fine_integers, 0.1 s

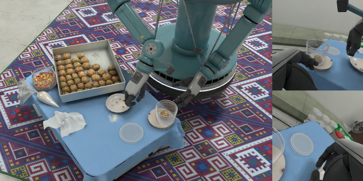R 421 -147 52, 0 0 -100, 88 -47 0, 2, tips 18 35 107, 19 59 107, 7 44 74. L 318 -14 39, 12 -77 -63, -99 -16 0, 95, tips 15 8 124, 21 -102 125, 4 -102 126. Camera 1102 39 851, -67 -18 -72, -28 96 2
42096,-14655,5226,-26928,-16126,-54,181,1779,3464,10667,1863,5921,10743,671,4368,7376,31775,-1367,3881,18403,-15702,8720,9530,1460,835,12409,2147,-10210,12545,397,-10180,12551

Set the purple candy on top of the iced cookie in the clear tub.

42141,-14754,5222,-27144,-15883,41,192,1771,3449,10650,1863,5871,10712,670,4372,7303,31776,-1374,3882,18403,-15701,8721,9521,1462,845,12461,2152,-10223,12571,403,-10119,12543
